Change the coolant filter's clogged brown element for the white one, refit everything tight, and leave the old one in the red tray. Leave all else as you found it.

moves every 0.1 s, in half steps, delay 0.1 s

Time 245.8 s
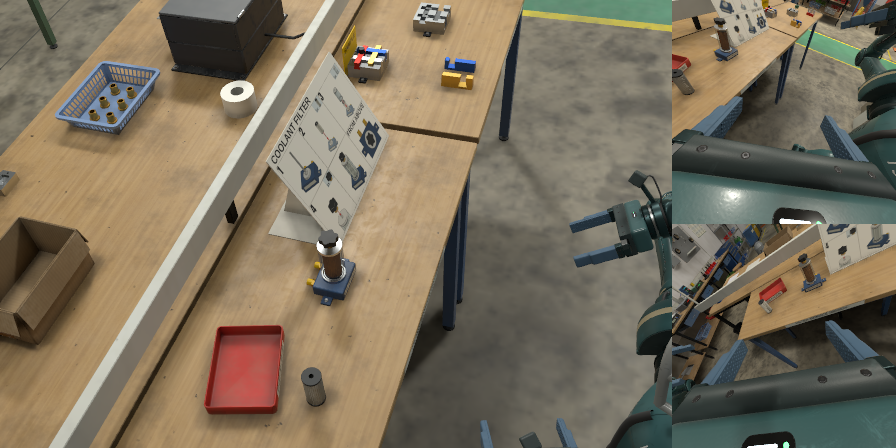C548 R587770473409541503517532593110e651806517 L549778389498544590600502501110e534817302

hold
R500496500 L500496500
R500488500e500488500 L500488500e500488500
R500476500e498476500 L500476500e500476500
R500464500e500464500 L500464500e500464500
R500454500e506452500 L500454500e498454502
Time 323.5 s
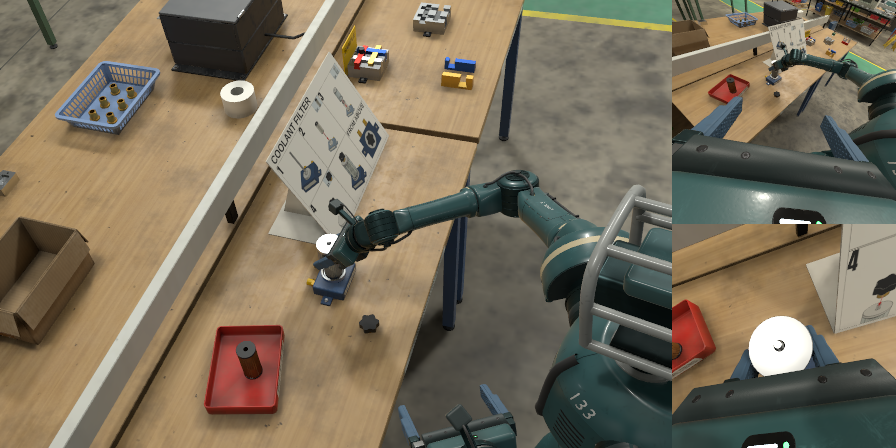C548 R463821515436572528540500592057e571783521 L517737378477544587597502525110e523775291

R500508500
R500506500
hold
R500506500
hold
hold
R500500500500500500500
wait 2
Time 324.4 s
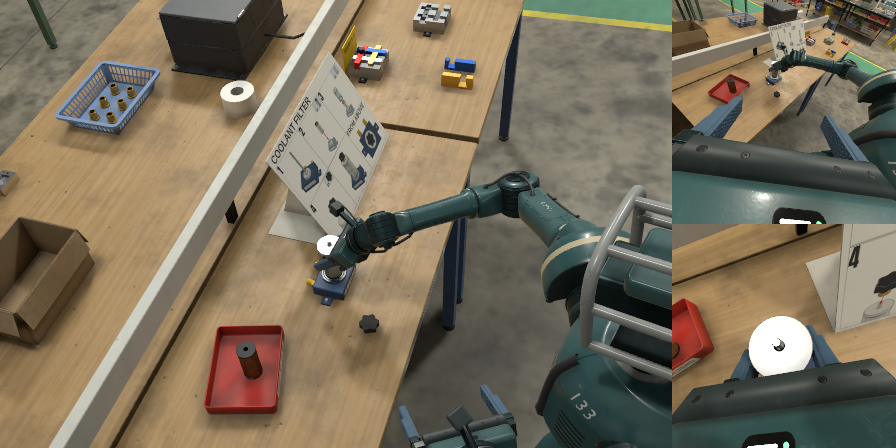C548 R463822515436571529540500592057e571784521 L517737378477544587597502525110e523775291

hold
R500500500500500500512
hold
hold
hold
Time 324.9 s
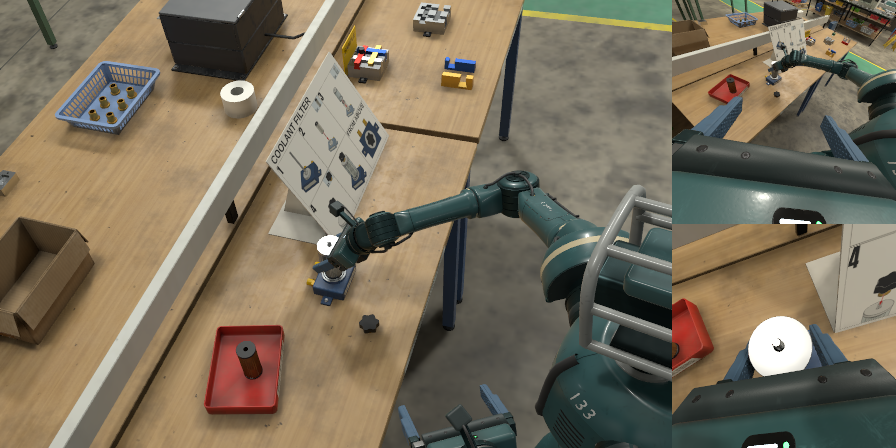C548 R463822515436571529540500592069e571784521 L517737378477544587597502525110e523775291

R502498500500500500513
R508494496
R519484491498500498500
R533466484
R543452476502496496478
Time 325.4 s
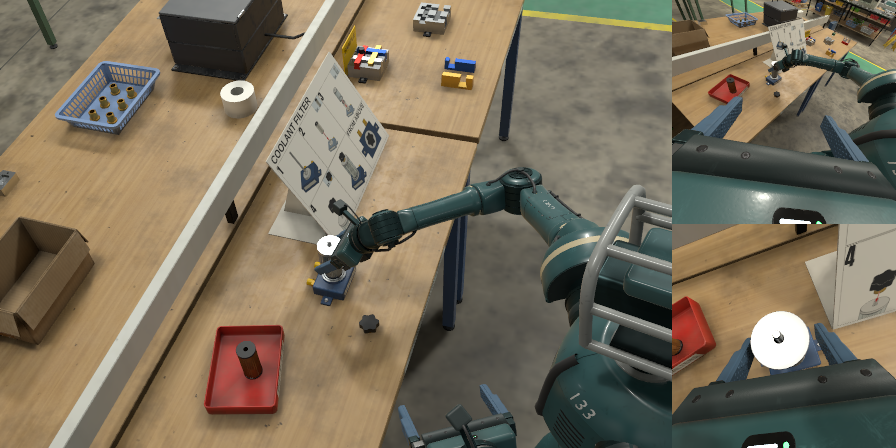C548 R466819514437572528540500591082e572782522 L517737378477544587597502525110e523775291

R550450467507488488500
R546456458511474477500
R539472450516456461500
R533492440521438449500
R528514433521422441500
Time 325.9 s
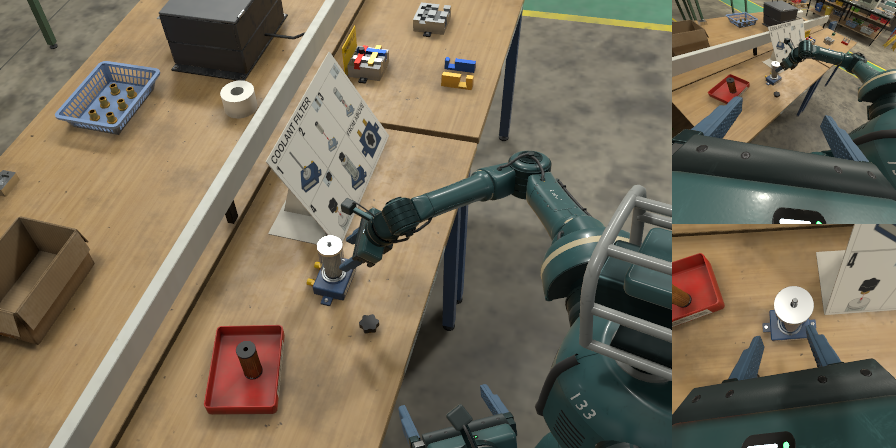C548 R479809504447582522515483597060e576774525 L517736378477544587597502525110e523775291

R524534431517412439500
R524556431511406441500
R524568435503410446500
R521572441499418454500
R517564453496430464500
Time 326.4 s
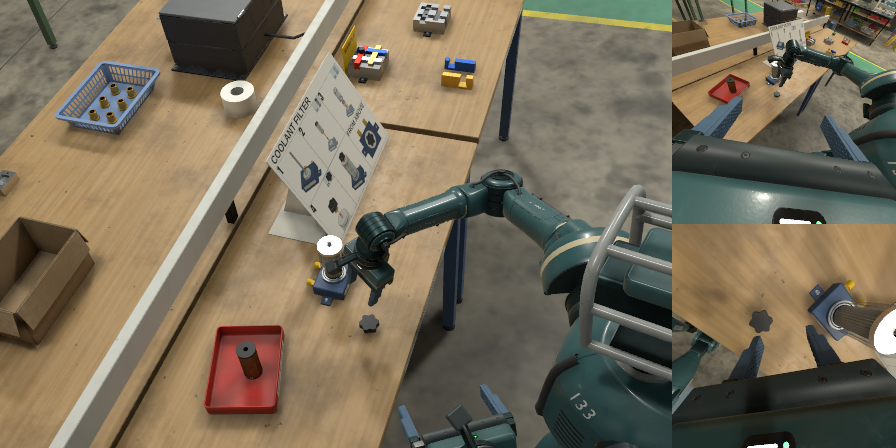C548 R486822486485599505431486571060e561780519 L517737378477544587597502525110e523775291

R514546469495452476500
R507526482495472488500
R502510492
R500502498500498498500
hold
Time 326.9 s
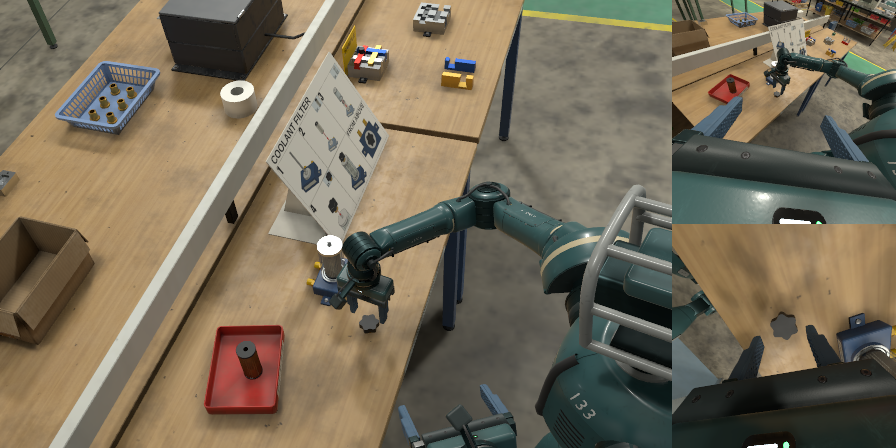C548 R488831480500600500411500545060e555784514 L517736378477544587597502525110e523775291

R500500500500500500500
R500504500
R500510500
R500520500
R498530500
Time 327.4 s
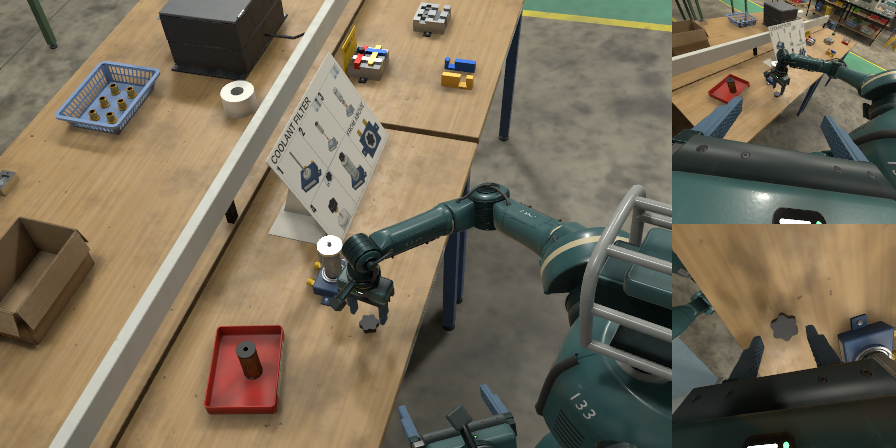C548 R488832480500600500411500545060e555785514 L517737378477544587597502525110e523775291

R498538498
R500540498
R500532500
R500520500
R500512500
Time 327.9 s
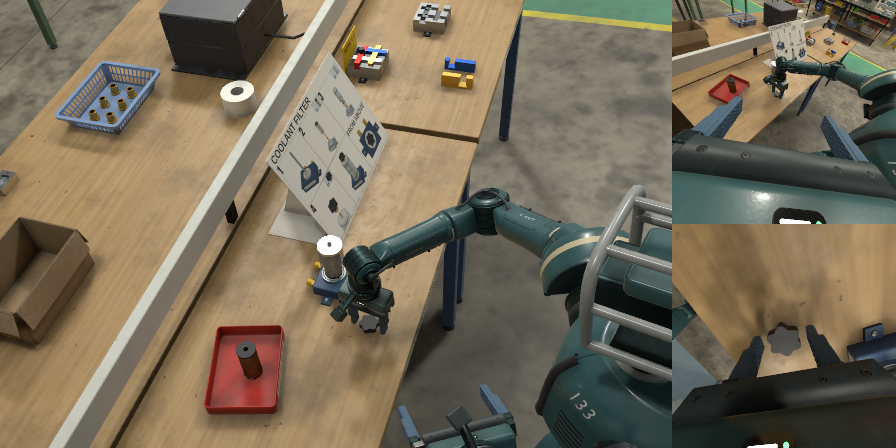C548 R488841480500600500411500545060e555787513 L517737378477544587597502525110e523775291

hold
hold
hold
R500498500500498500469
hold
hold
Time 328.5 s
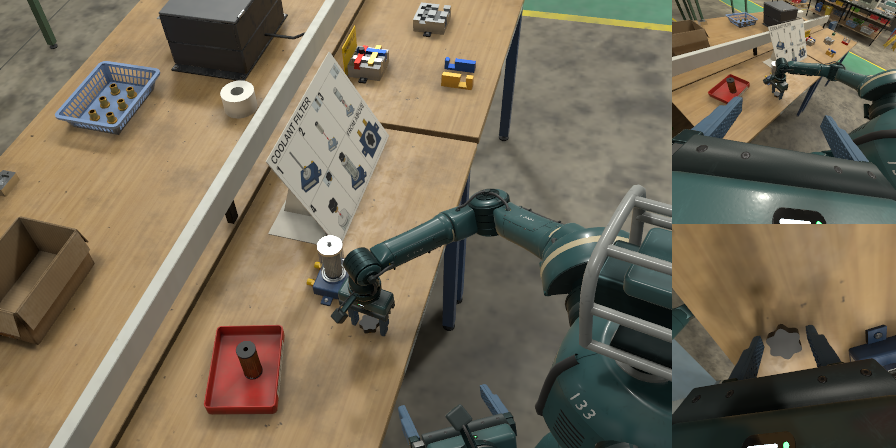C548 R488842480500600500411500545058e555788513 L517737378477544587597502525110e523775291

hold
hold
hold
R500498500
R500490500
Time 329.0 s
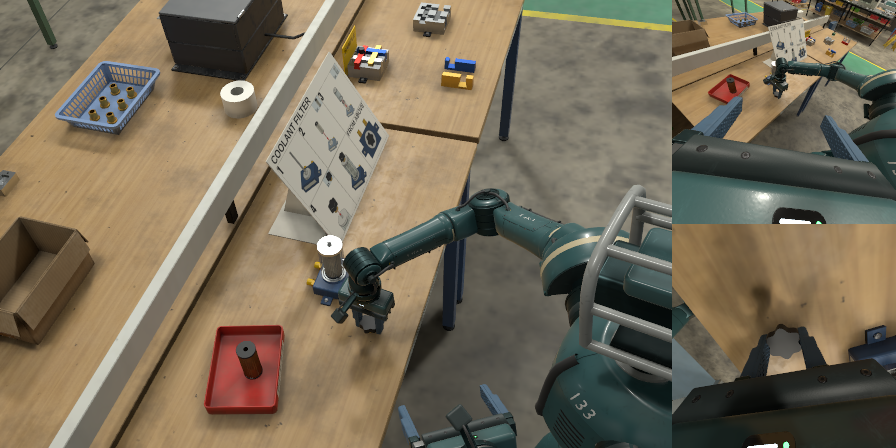C548 R488842480500600500410500545039e555788513 L517737378477544587597502525110e523775291

R498476504500498500500
R493458510500488500500
R489440517500476500500
R484422529500464500500
R480412539498452500500
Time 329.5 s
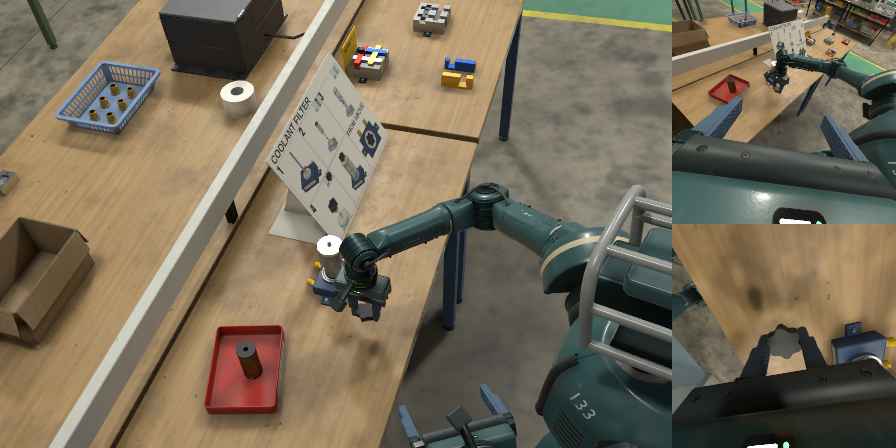C548 R486831483500600500406500533039e554784514 L517737378477544587597502525110e523775291

R473406547498442500500
R471408552500434500500
R467412556500426500500e474450499
R465424560500420500500e474448497
R462434566500414502500
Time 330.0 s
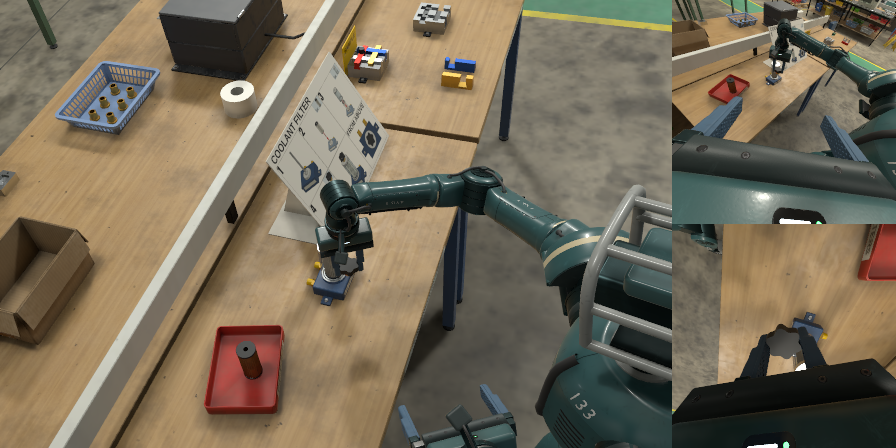C548 R478807497500600500404500473039e549773515 L517736378477544587597502525110e523775291

R462448566498414502500
R467462560500422502500
R473472549502436502500
R482482533502456500500e485474489
R489490517500474500500e492480494
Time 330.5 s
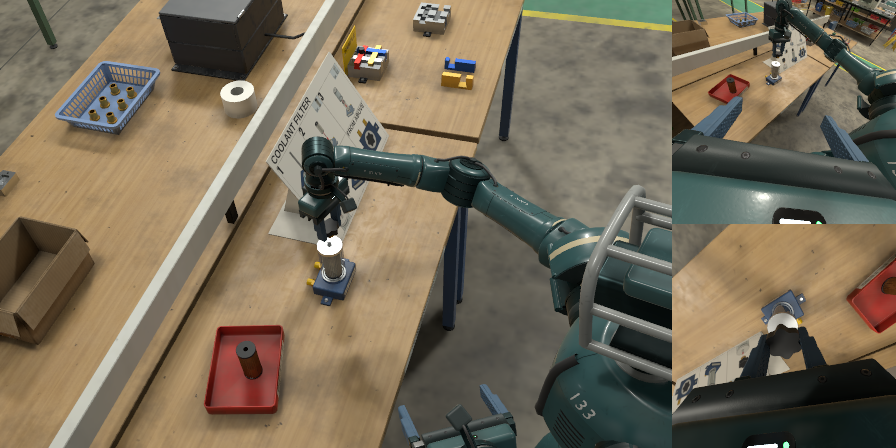C548 R469795512500600500443500418039e541763511 L517737378477544587597502525110e523775291

R494496508e496488498
hold
hold
hold
R500506502500498500500
R500512502
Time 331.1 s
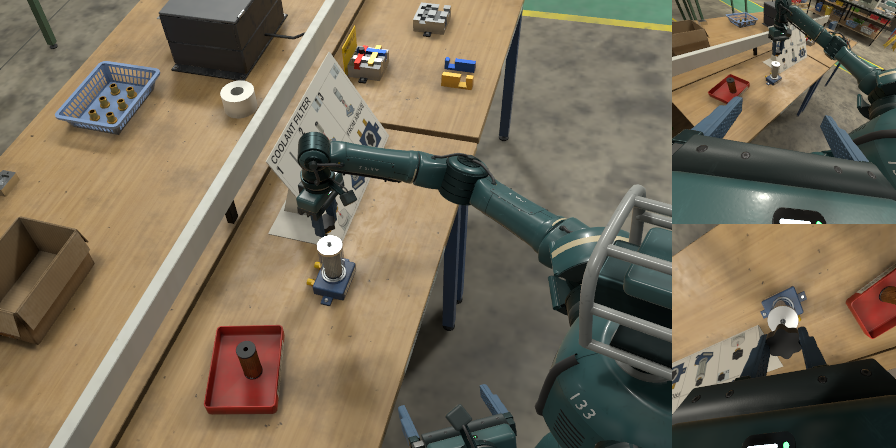C548 R468794514500600500449500414039e540760510 L517737378477544587597502525110e523775291

R500522502502496500500
R500528502
R500532502500496502500
R500534502500494502500
R500528500500496500500
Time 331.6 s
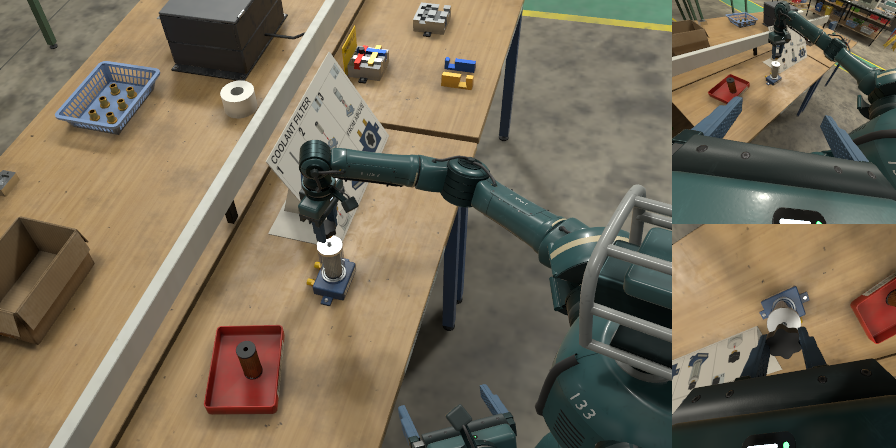C548 R468800514500600500452500412039e541762511 L517737378477544587597502525110e523775291

R500520500
R500516500
R502512500
R500508500
hold
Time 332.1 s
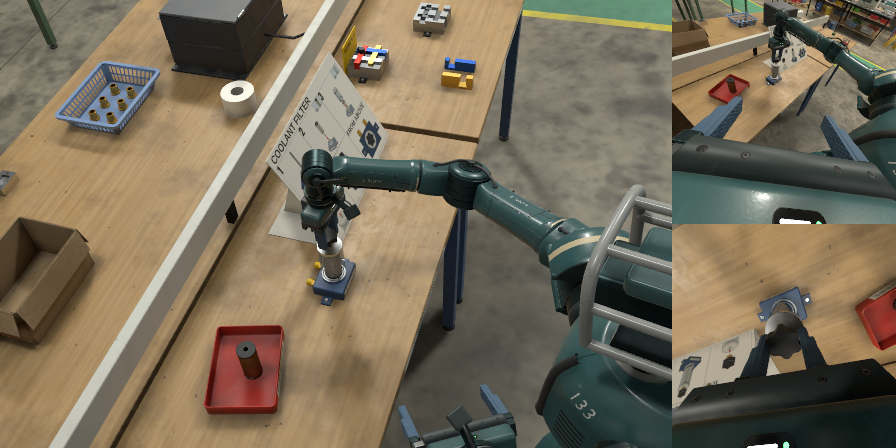C548 R468806514500600500454500411039e542764511 L517737378477544587597502525110e523775291

hold
hold
R500500502500548500500
R500502502500598500500
R500502502500616500500
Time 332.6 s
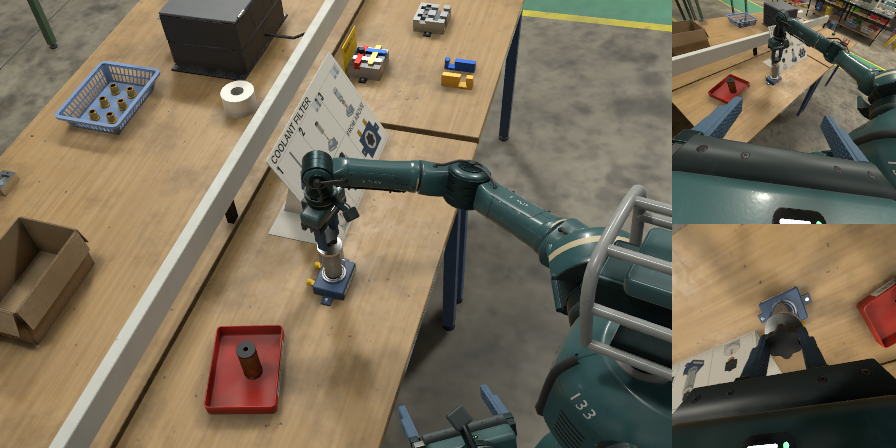C548 R468806514500600500442500418039e542765511 L517737378477544587597502525110e523775291

R500502500500616498500
R500502500500616498500
R500502500500616498500
R500502500500618498500
R500502500500616498500
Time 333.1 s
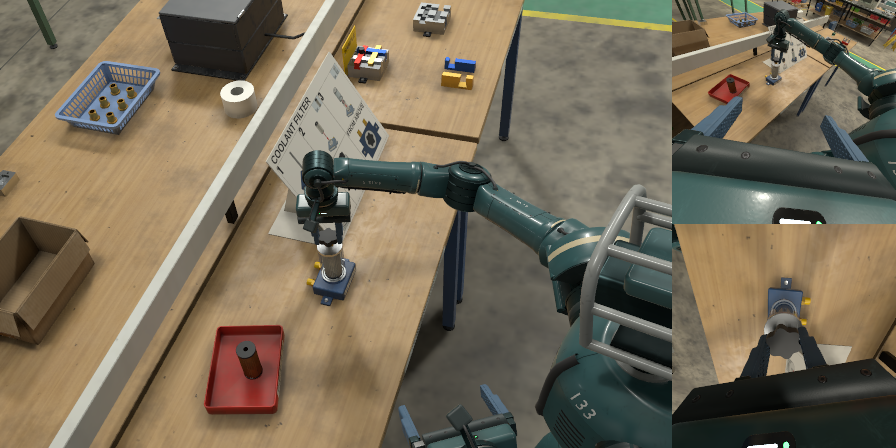C548 R468806514499600501401499513039e542766511 L517736378477544587597502525110e523775291

R500502500498616498500
R500502500498616498500
R500502500498618496500
R500502500498618496500
R500502500498616498500
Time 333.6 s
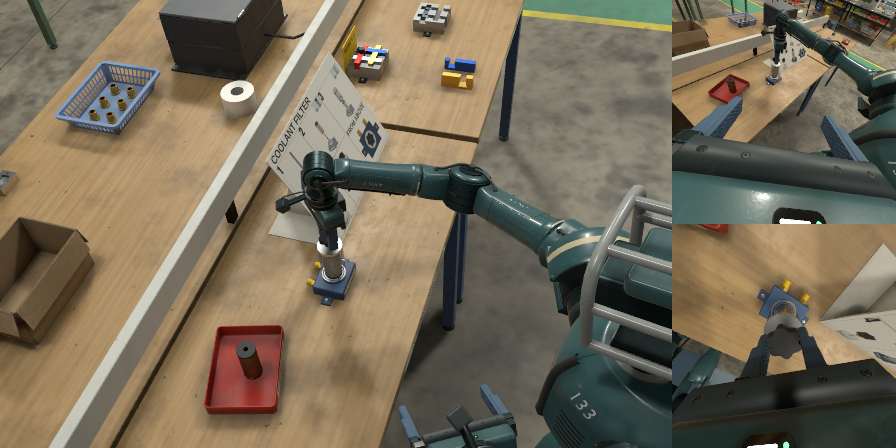C548 R468806514499600501466498594039e542767511 L517736378477544587597502525110e523775291

R500504500498616498500
R500504500496614498500
R500504500496616498500e492514492
R500504500496616498500
R500504500496616498500
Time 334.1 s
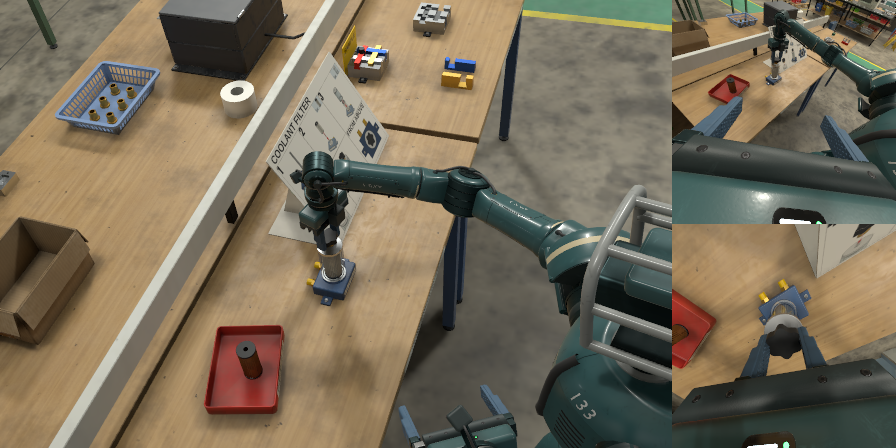C548 R468806514499600502568499574039e541770510 L517736378477544587597502525110e523775291

R500504500496616498500
R500504500496616498500
R500504500498616498500
R500504500498616500500
R500504500498616500500
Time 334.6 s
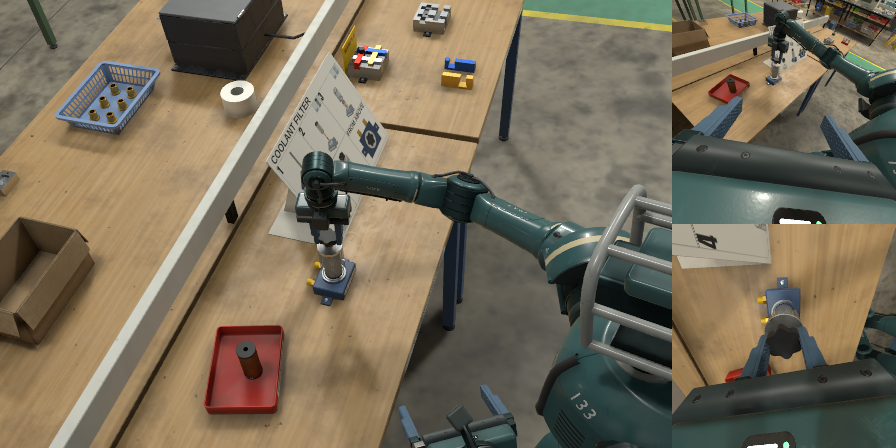C548 R468806514500600502597501474039e540772508 L517737378477544587597502525110e523775291

R500506500498608500500
R500506500498568500500
R500504500498526500500
hold
hold
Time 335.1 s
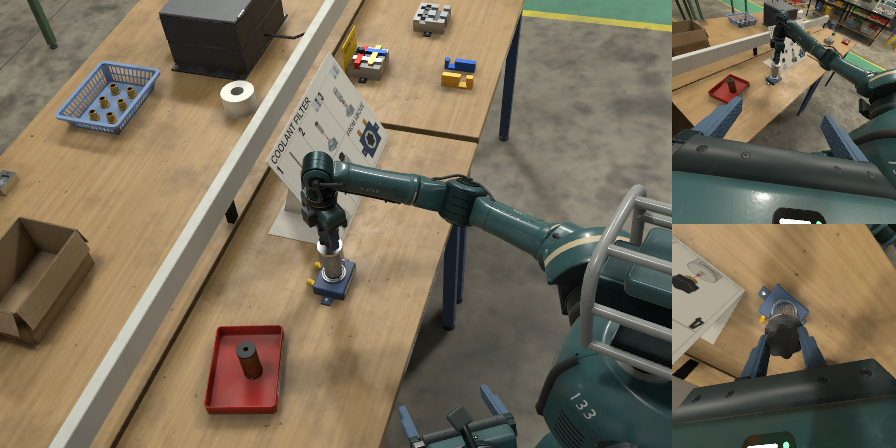C548 R468806514500600501554501416039e540773508 L517737378477544587597502525110e523775291

R500500500500500500500
hold
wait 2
R500500500500500500511
hold
hold
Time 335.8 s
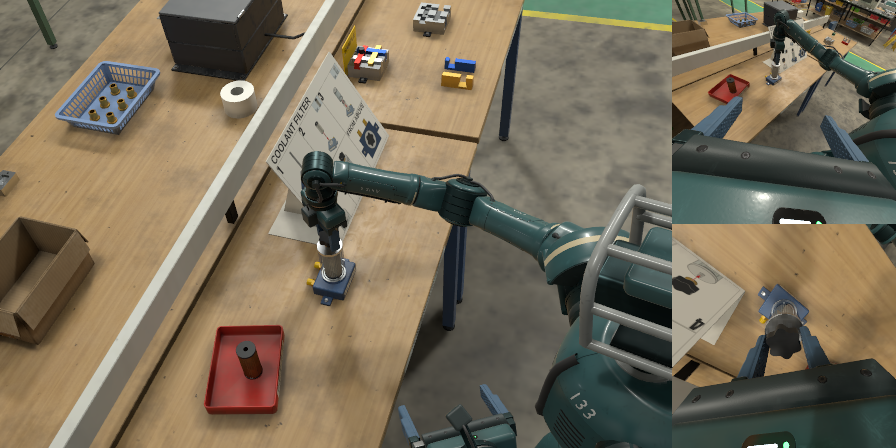C548 R468806514500600501553501415049e540773508 L517736378477544587597502525110e523775291

hold
R500500500500496500500
R500502500498458500500
R500504500496412500500
R500502502498388502500
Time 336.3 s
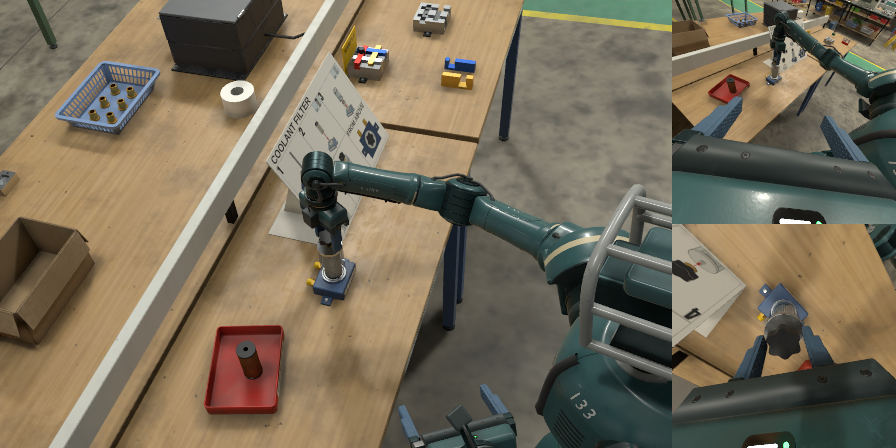C548 R468807514500600500570500429050e540773508 L517736378477544587597502525110e523775291

R500500502500384502500
R500498500500384502500
R498500498500382502500
R500500500500382502500
R500500500500382502500
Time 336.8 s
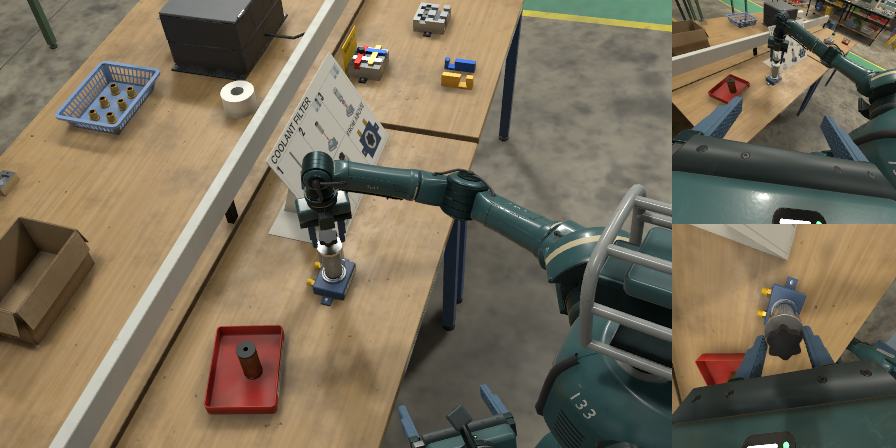C548 R468807514500600500595500530050e541770509 L517737378477544587597502525110e523775291

R500498500500384500500
R500500500500382500500
R500500500498382502500
R500500500498382502500
R500498500500384502500
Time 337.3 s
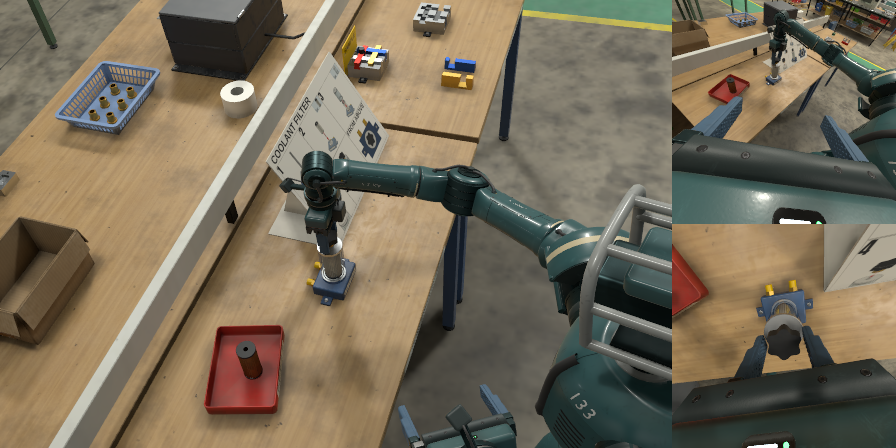C548 R468807514500600500516500599050e541768510 L517737378477544587597502525110e523775291

R500498500500382502500
R500500500500382502500
R500500500500384502500
R500500500500384500500
R500500500500382500500
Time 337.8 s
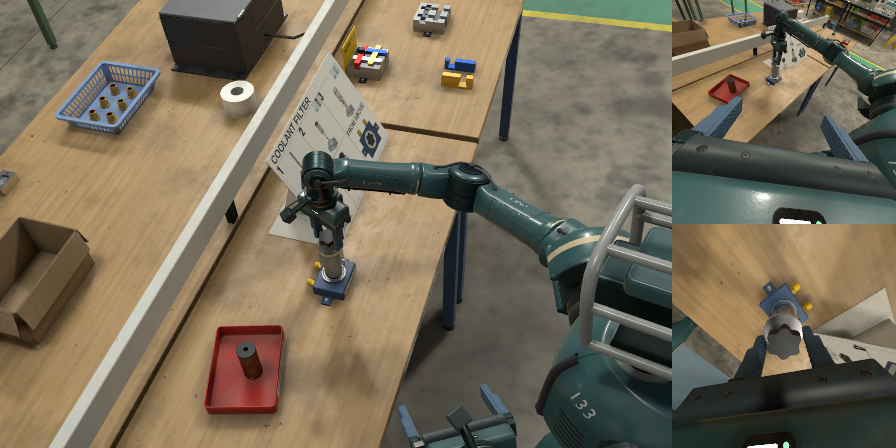C548 R468807514500600500419499559050e542766511 L517737378477544587597502525110e523775291

R500500500500382502500
R500498500498382502500
R500498500500382500500
R498500500500384500500
R498500500500398502500
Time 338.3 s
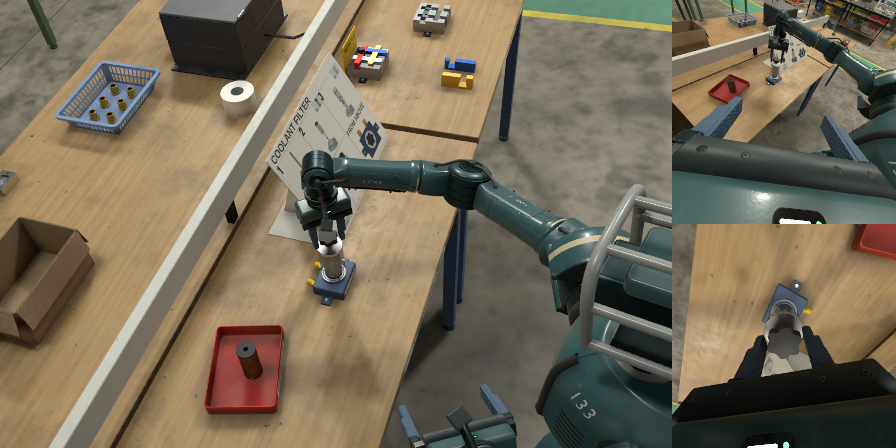C548 R468807514500600500411500454050e542764511 L517737378477544587597502525110e523775291

R500500500500414502500
R502500500500440500500
R500500500500464500479
R500500500500482500500
hold
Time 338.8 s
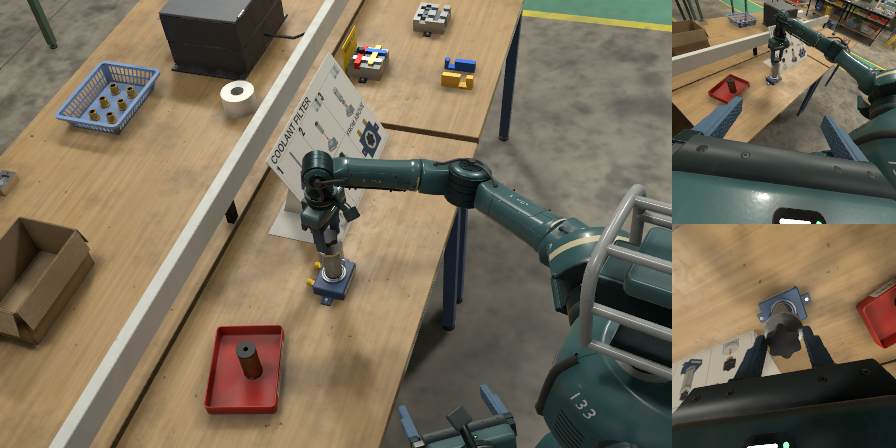C548 R468807514499600500453500412046e542764512 L517737378477544587597502525110e523775291

hold
R500500500500504500500
R500500500500540498500
R500500500500586498500
R500500500500610498500
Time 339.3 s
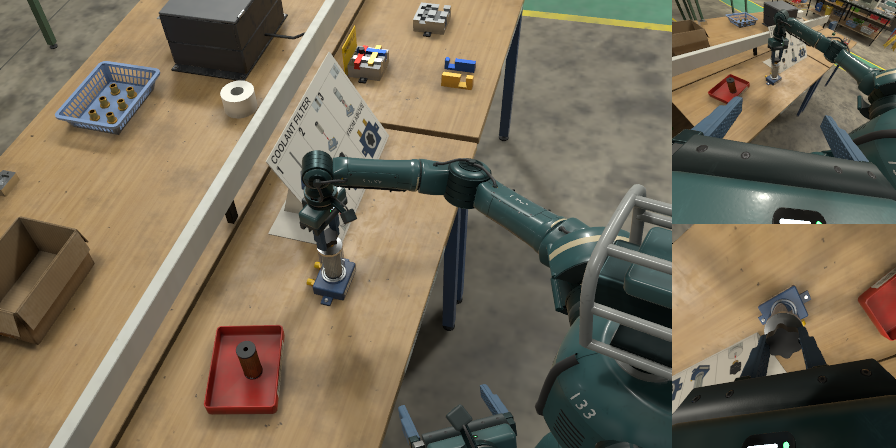C548 R468807514500600500436500423039e542764512 L517736378477544587597502525110e523775291

R500500500500614498500
R500500500500616498500
R500500500500616498500
R500500500500616498500e492514494
R500500500498616496500
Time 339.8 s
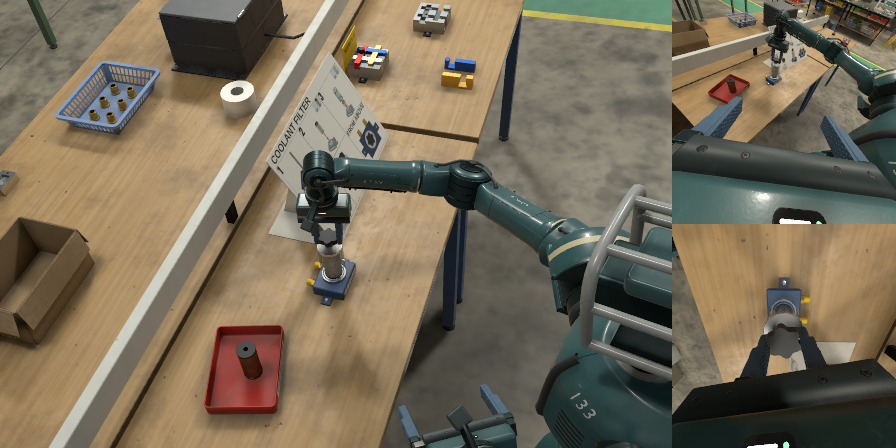C548 R468807515499600501402499519039e542765512 L517736378477544587597502525110e523775291

R500500500498616496500
R500500500498616496500
R500500500498618496500
R500500500498616496500
R498500500498616498500
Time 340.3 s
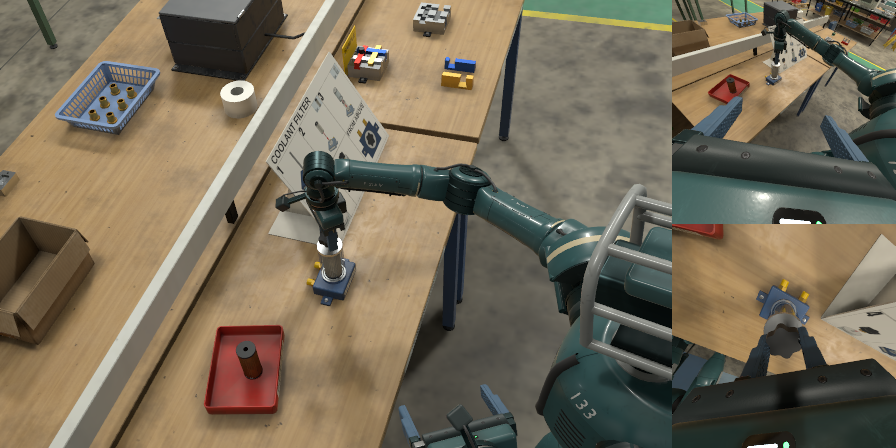C548 R468807514499600501472499596039e542768511 L517736378477544587597502525110e523775291

R498500500498616498500
R500502500496616498500
R500502500496616498500
R500502500496614498500
R500502500496616498500
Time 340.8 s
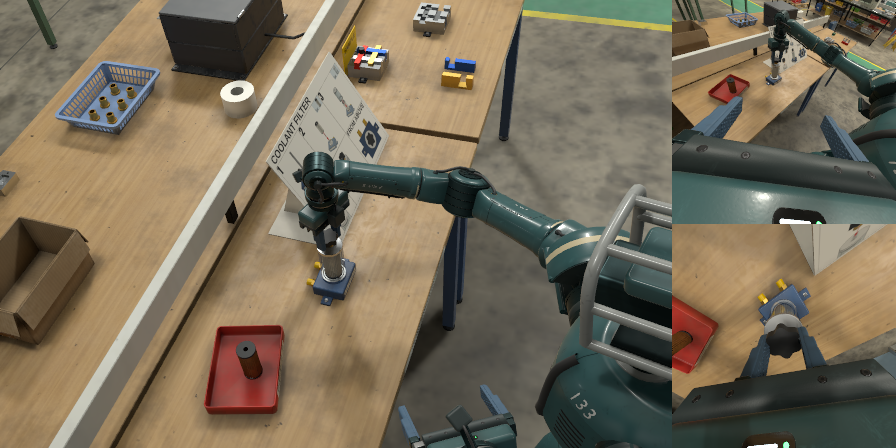C548 R468807514499600502565499576039e541769510 L517736378477544587597502525110e523775291

R500502500496618498500
R500502500496616498500
R500502500498616498500
R500502500498616498500
R500502500498616500500
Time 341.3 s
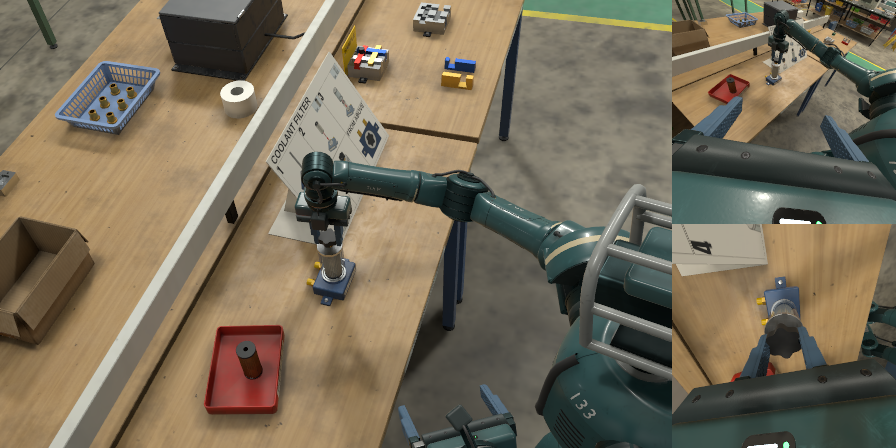C548 R468807514500600501595501468039e540771509 L517737378477544587597502525110e523775291

R502502500498612498500
R502502500498578498500
R502502500498530500500
R502502500498506500500
hold
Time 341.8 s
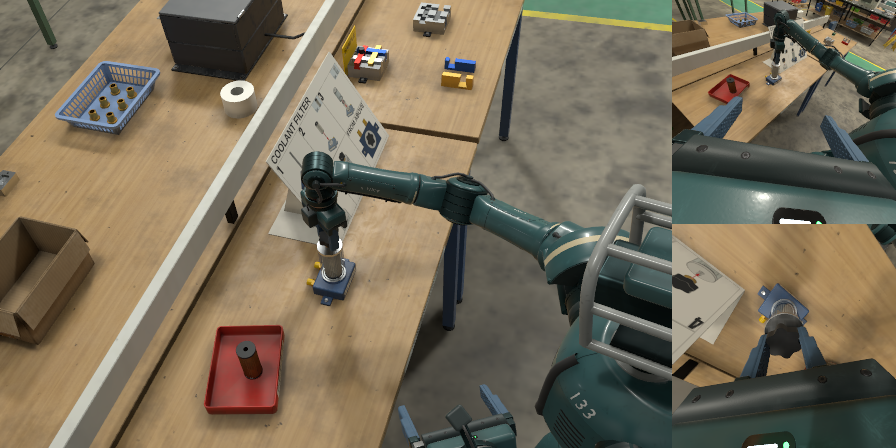C548 R468807514499600501554501416039e540773508 L517737378477544587597502525110e523775291

R502502500498500500511
hold
hold
hold
R498500500500496500500
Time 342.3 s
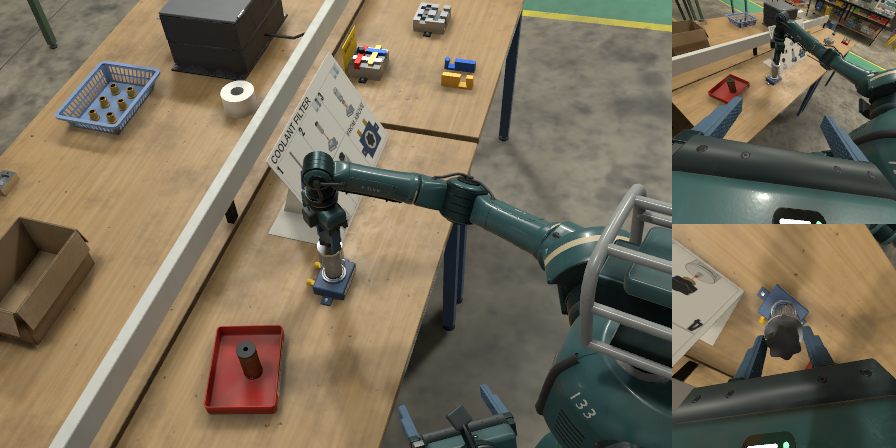C548 R468807514500600500553501415050e540773508 L517737378477544587597502525110e523775291

R500500500500460500500
R500500500500414500500
R500498500498388502500
R500498500498384502500
R500500500500384502500
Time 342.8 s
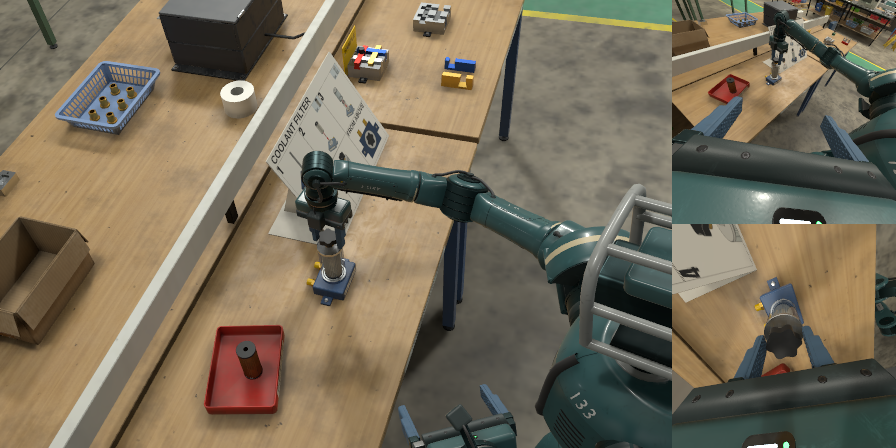C548 R468807514500600500594500465050e540771509 L517736378477544587597502525110e523775291

R498500500500382502500
R498500500500384502500
R500500500500382502500
R502500500500382502500
R500498500500382502500
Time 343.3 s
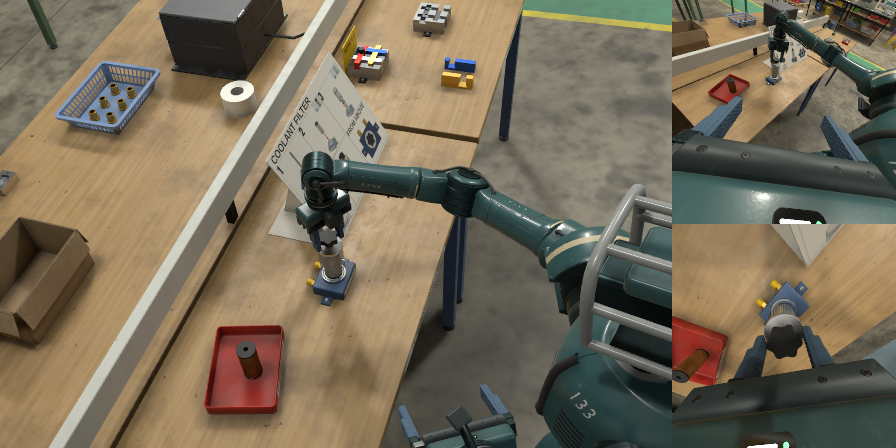C548 R468807514500600500573500568050e541769510 L517737378477544587597502525110e523775291

R498498500500382502500
R500500500500384500500
R500500500500382500500
R500500502498382502500
R500500502498384502500
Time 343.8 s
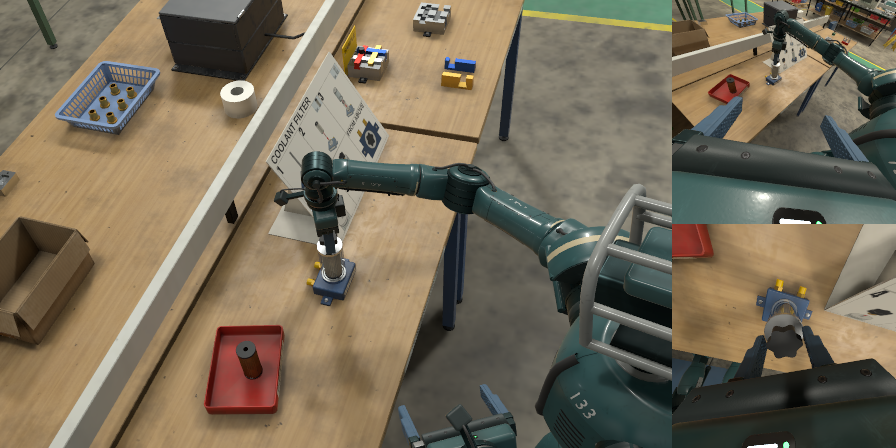C548 R468807514500600500483500599050e541767510 L517737378477544587597502525110e523775291

R500500500500384502500
R500500500500382502500
R500500500500382502500
R500500500500384502500
R500500500500384500500
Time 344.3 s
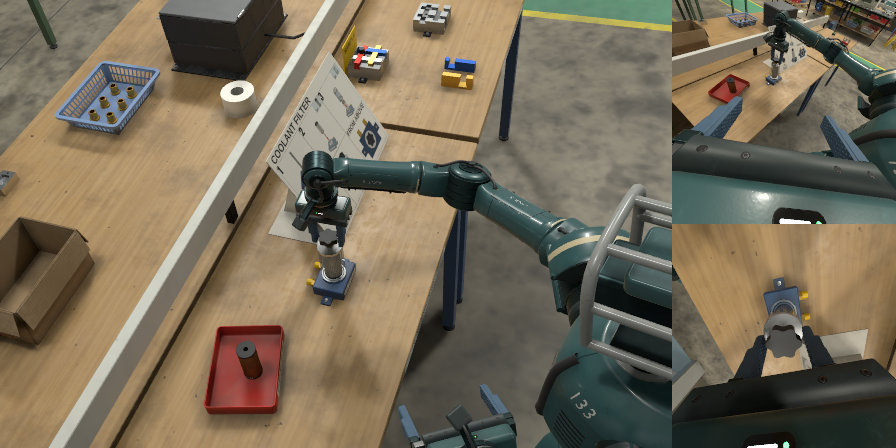C548 R468807514499600500402499519050e542765511 L517737378477544587597502525110e523775291

R500500500500382500500
R498500498500382502500
R500500500500398502500
R500498500500414500500
R500498500500440500500
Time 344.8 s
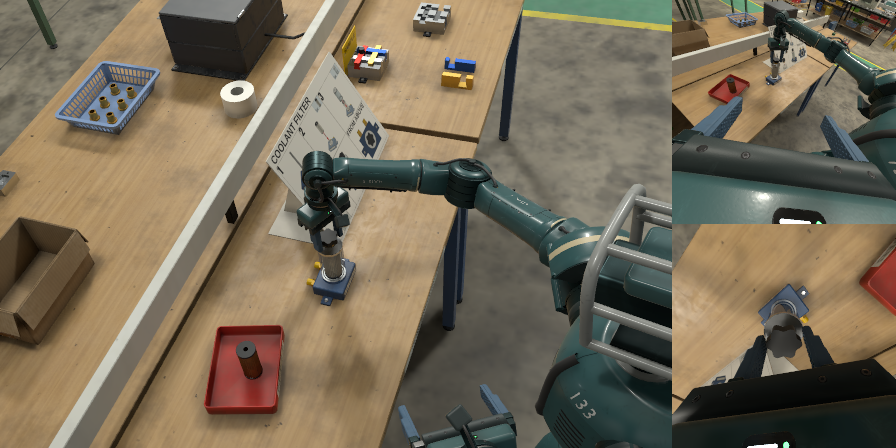C548 R468807514499600500434500425050e542764512 L517737378477544587597502525110e523775291

R500500500500464500479
R500502500500482500500
hold
R500500500
R500500500500504500500
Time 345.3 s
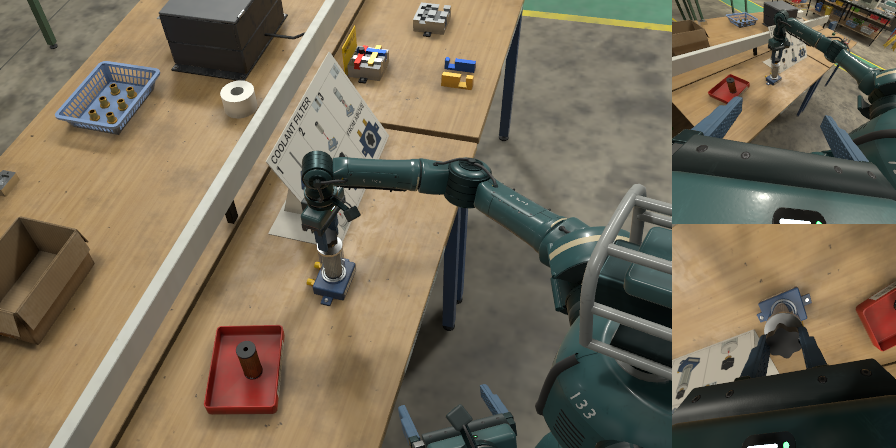C548 R468807514500600500454500411039e542763512 L517736378477544587597502525110e523775291

R500500500500540500500
R500500500500586498500
R500500500500610498500e496512496
R500500500500614498500
R500500500500614498500
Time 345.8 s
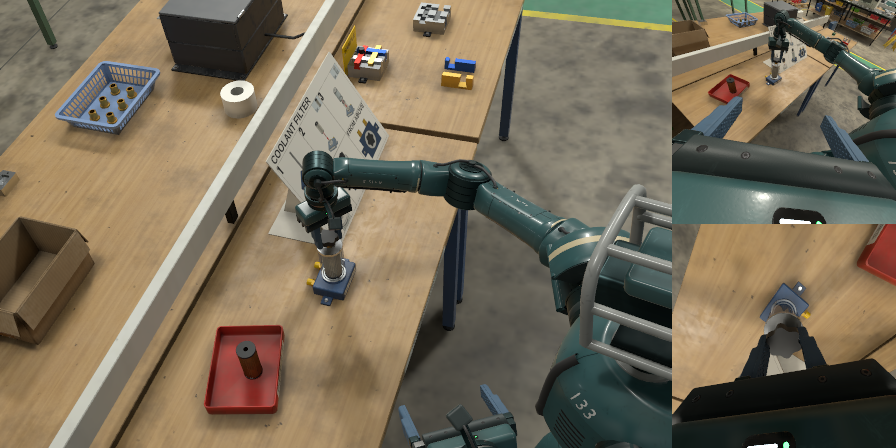C548 R468807515499600500410499456039e542765511 L517737378477544587597502525110e523775291

R500500498500616498500
R500500498500616498500
R500500498498616496500
R500502500498616496500
R500502500498616496500
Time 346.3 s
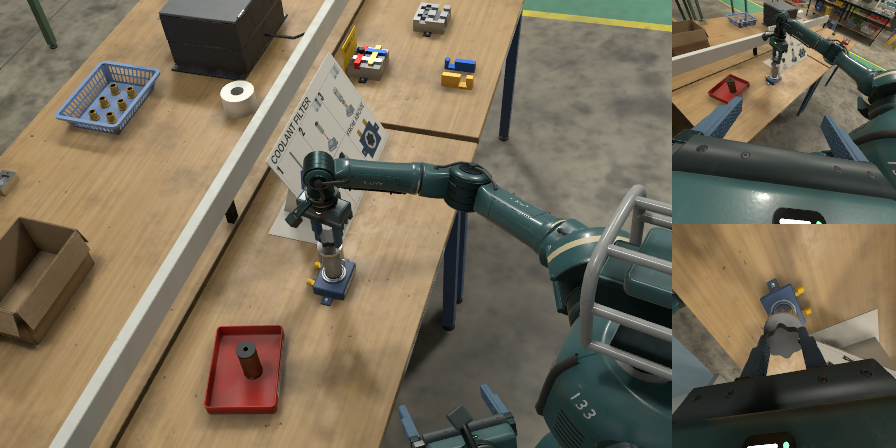C548 R468807515499600501419499559039e542766511 L517736378477544587597502525110e523775291

R500502500498618496500
R500502500498616498500
R498502500498616498500
R498502500498616498500
R498502500496614498500
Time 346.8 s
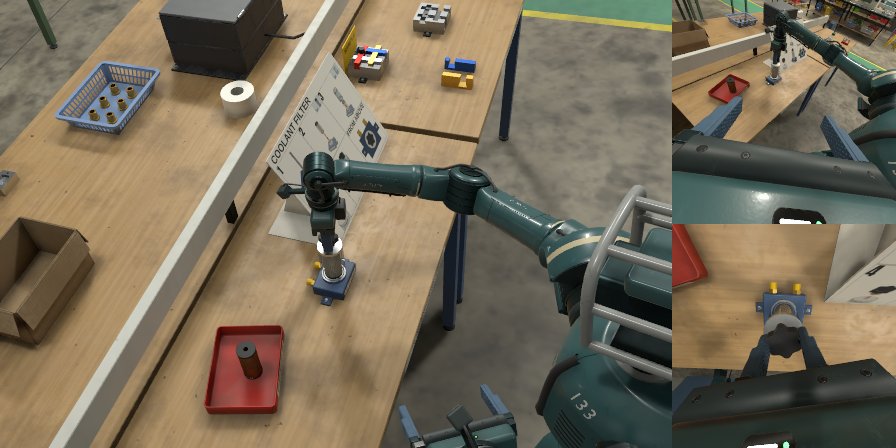C548 R468807514499600501516499599039e542768511 L517736378477544587597502525110e523775291

R500502500496614498500
R500502500496616498500
R500502500496618498500
R500502500496616498500e492512492
R500502500498616498500
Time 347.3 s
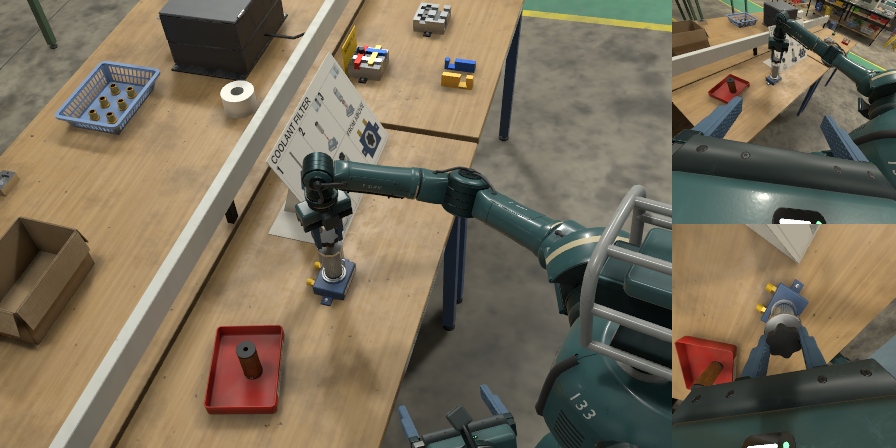C548 R468807514499600501595500532039e541769510 L517736378477544587597502525110e523775291

R500502500498618498500
R500502500498616498500
R500502500498616498500
R502502500498614498500
R502502500498578498500
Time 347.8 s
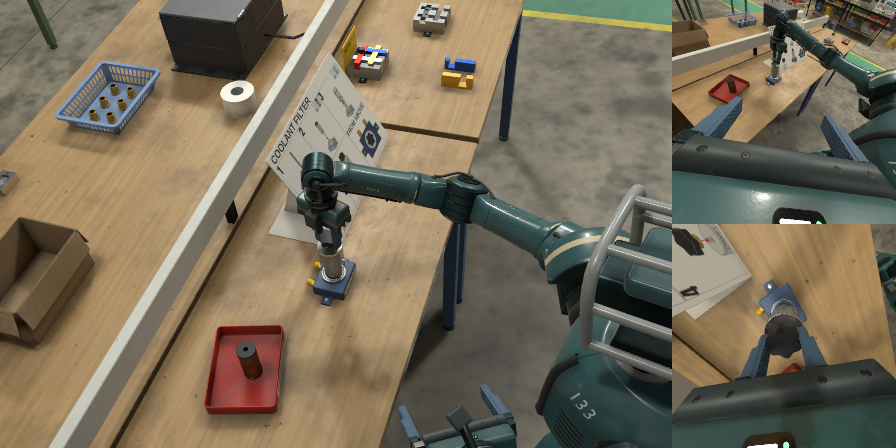C548 R468807514499600501572501431039e540772508 L517736378477544587597502525110e523775291

R502502500498532500500
hold
hold
R502502500498498500511
hold
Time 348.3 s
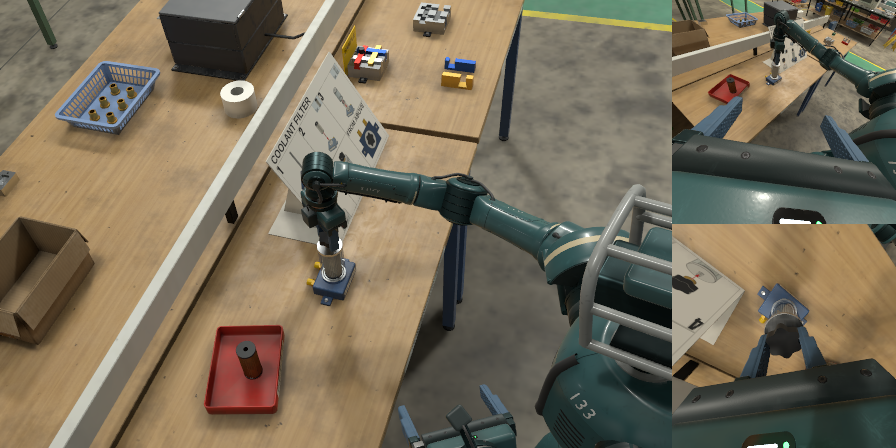C548 R468807514499600501553501415039e540773508 L517737378477544587597502525110e523775291

hold
R500500500498500500500
R498500500498496500500
R498500500500460500500
R500500500500414502500
